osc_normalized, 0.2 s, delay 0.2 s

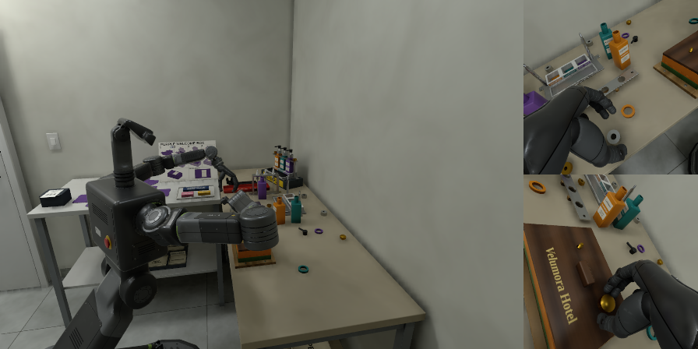R 408 -252 94, 0 -1 -100, 100 7 0, 32, tips 15 23 125, 24 70 125, 6 70 126, -10 41 61, -21 40 58. L 587 142 144, -29 -18 -94, -68 73 7, 50, tips 15 -14 125, 24 -79 125, 6 -79 125, -10 -40 66, -21 -39 60. Base. Camera -337 -991 719, 69 65 -32, 69 -73 0

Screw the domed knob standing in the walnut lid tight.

[0.003, -0.001, 0.000, -0.006, 0.004, 0.442, 0.33, 0.000, 0.000, 0.000, 0.000, 0.000, 0.000, 0.000, 0.000, 0.000, 0.000, -0.001, 0.008, 0.000, 0.000, 0.000, 0.000, 0.000, 0.000, 0.000, 0.000, 0.000, -0.03, 0.000, 0.000, 0.000, 0.000, 0.000, 0.000, 0.000, 0.000, 0.000, 0.000, 0.000, 0.000, 0.000, 0.000, 0.000, 0.000, 0.000, 0.000]
